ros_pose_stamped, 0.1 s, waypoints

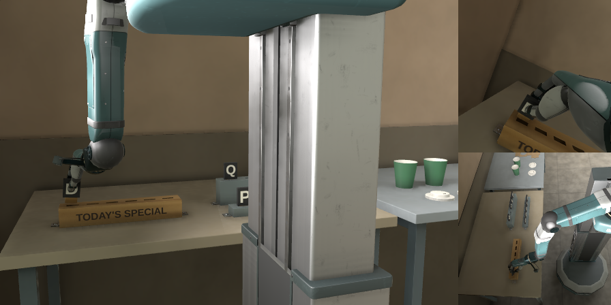R 261 -593 910, 36 -47 -81, -4 -87 49, 5, tips 15 35 124, 20 55 125, 4 55 125. Base. Camera 202 586 1153, -29 -95 -14, -96 30 0
pose: {position: {x: 0.2611, y: -0.5935, z: 0.9101}, orientation: {x: 0.950, y: 0.029, z: 0.180, w: 0.252}}
gripper: {position: 0.0053}
thumb: {thumb_x: 0.0147, thumb_y: 0.0347, thumb_z: 0.1241}
index: {index_x: 0.0205, index_y: 0.0551, index_z: 0.1253}
middle: {middle_x: 0.0038, middle_y: 0.0548, middle_z: 0.1252}
base: {forward: 0.0000, left: 0.0000, turn_left: 0.000}

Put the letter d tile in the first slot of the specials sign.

pose: {position: {x: 0.2561, y: -0.5899, z: 0.9014}, orientation: {x: 0.950, y: 0.029, z: 0.180, w: 0.252}}
gripper: {position: 0.0000}
thumb: {thumb_x: 0.0163, thumb_y: 0.0509, thumb_z: 0.1186}
index: {index_x: 0.0203, index_y: 0.0453, index_z: 0.1217}
middle: {middle_x: 0.0041, middle_y: 0.0503, middle_z: 0.1233}
base: {forward: 0.0006, left: 0.0000, turn_left: 0.000}
